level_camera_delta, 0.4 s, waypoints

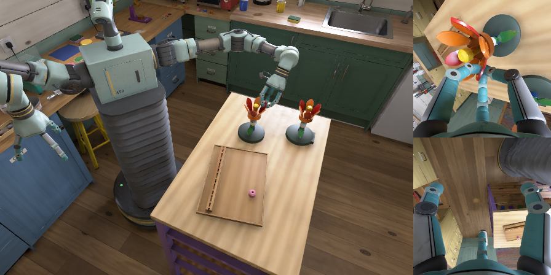R -526 644 564, 0 100 0, 87 0 49, 142, tips 0 -82 147, 71 41 147, -71 41 147. L 280 797 968, -37 84 -39, 20 48 86, 1, tips 0 8 145, 10 -6 146, -6 -2 145. Base. Camera 991, 0 73 69, 100 0 0

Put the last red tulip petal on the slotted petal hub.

R500500500 L499501499500500500499t500496499i494504497m506502497 B500500500
